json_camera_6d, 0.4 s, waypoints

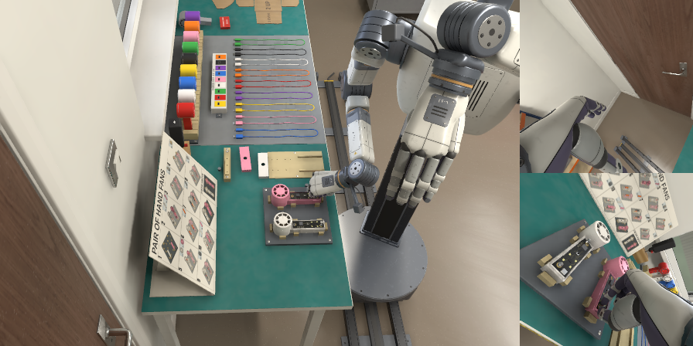R 192 73 1561, -5 29 96, -100 3 -6, 0, tips 15 37 124, 16 57 125, 6 44 73, -9 41 64, -21 39 58. L 228 -10 744, -2 60 80, 41 -72 55, 96, tips 15 12 123, 21 -106 124, 4 -106 125, -13 -107 122, -28 -104 102. Base. Camera 1342, 2 -60 -80
{"right": {"position": [0.192, 0.073, 1.561], "rotation": [0.045, 0.956, -0.288, -0.998, 0.030, -0.058], "gripper": 0.000, "thumb": [0.015, 0.037, 0.124], "index": [0.016, 0.057, 0.125], "middle": [0.006, 0.044, 0.073], "ring": [-0.009, 0.041, 0.064], "little": [-0.021, 0.039, 0.058]}, "left": {"position": [0.228, -0.010, 0.744], "rotation": [-0.910, -0.344, 0.230, 0.413, -0.723, 0.554], "gripper": 0.096, "thumb": [0.015, 0.012, 0.123], "index": [0.021, -0.106, 0.124], "middle": [0.004, -0.106, 0.125], "ring": [-0.013, -0.107, 0.122], "little": [-0.028, -0.104, 0.102]}, "base": [0.000, 0.000, 0.000]}

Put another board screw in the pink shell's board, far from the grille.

{"right": {"position": [0.192, 0.074, 1.562], "rotation": [0.047, 0.957, -0.288, -0.998, 0.032, -0.057], "gripper": 0.003, "thumb": [0.015, 0.034, 0.124], "index": [0.016, 0.059, 0.125], "middle": [0.006, 0.044, 0.073], "ring": [-0.009, 0.041, 0.064], "little": [-0.021, 0.040, 0.059]}, "left": {"position": [0.228, -0.009, 0.743], "rotation": [-0.910, -0.344, 0.230, 0.413, -0.723, 0.554], "gripper": 0.096, "thumb": [0.015, 0.012, 0.123], "index": [0.021, -0.106, 0.124], "middle": [0.004, -0.106, 0.125], "ring": [-0.013, -0.107, 0.122], "little": [-0.028, -0.104, 0.102]}, "base": [0.000, 0.000, 0.000]}
